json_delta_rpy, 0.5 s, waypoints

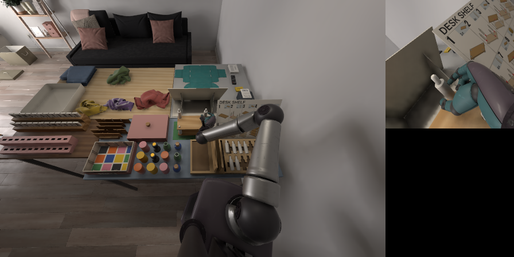R 571 313 147, 67 62 -41, 68 -73 0, 22, tips 15 21 124, 15 73 125, 7 44 74, -10 40 66, -21 39 60. Camera 7 182 868, 49 20 -85, 38 -92 0

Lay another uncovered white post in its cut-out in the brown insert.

{"arm": {"position": {"x": 0.9, "y": 1.0, "z": -0.6}, "grip": 0.15, "thumb": {"thumb_x": 0.0, "thumb_y": 5.0, "thumb_z": 0.0}, "index": {"index_x": 0.0, "index_y": -5.0, "index_z": 0.0}, "middle": {"middle_x": 0.0, "middle_y": 0.0, "middle_z": 0.1}, "ring": {"ring_x": 0.0, "ring_y": 0.0, "ring_z": -0.1}, "little": {"little_x": 0.3, "little_y": -0.1, "little_z": 0.1}}}
